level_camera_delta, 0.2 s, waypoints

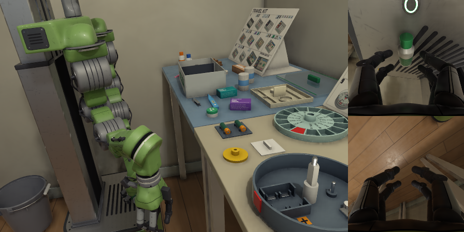R -104 549 509, 0 100 0, 41 -1 91, 24, tips 18 -20 147, 18 20 147, -18 20 147, -18 -19 146. L -295 864 990, -28 86 42, -84 0 -55, 57, tips 18 36 147, 18 -36 147, -18 -36 147, -18 36 147. Base. Camera 1147, -4 41 91, 99 11 0

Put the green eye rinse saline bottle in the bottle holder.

R500500500500500500501t500499500i500500500m500500500r500500500 L499504501500500500501t500501500i500500500m500500500r500500500 B500500500
